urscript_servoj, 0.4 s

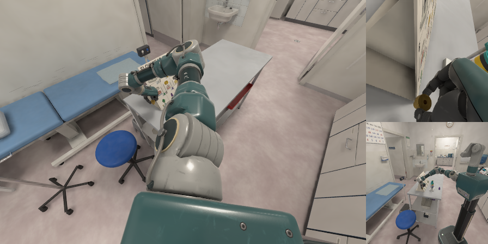R joints 43 87 -68 89 64 -94 142, 317 -605 951, 0 0 -100, -71 -70 0, 11, tips 15 28 124, 15 63 125, 7 44 63, -10 42 57, -22 41 51. Torso joints 804. Base. Head -83 55. Camera 60 -78 1514, 7 -56 -82, -99 -12 0
servoj([0.7469, 1.5219, -1.1838, 1.5541, 1.1093, -1.6320, 2.4826])
rq_move(226)
set_thumb([0.015, 0.028, 0.124])
set_index([0.015, 0.063, 0.125])
set_middle([0.007, 0.044, 0.063])
set_ring([-0.010, 0.042, 0.057])
set_little([-0.022, 0.041, 0.051])
set_torso([0.804])
set_base([0.000, 0.000, 0.0000])
set_head([-1.4504, 0.9622])

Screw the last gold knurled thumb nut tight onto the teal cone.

servoj([0.7221, 1.8469, -1.3226, 1.9195, 0.9218, -1.2387, 2.1610])
rq_move(255)
set_thumb([0.016, 0.040, 0.121])
set_index([0.017, 0.053, 0.122])
set_middle([0.007, 0.045, 0.062])
set_ring([-0.011, 0.043, 0.056])
set_little([-0.022, 0.042, 0.051])
set_base([0.000, 0.000, 0.0002])
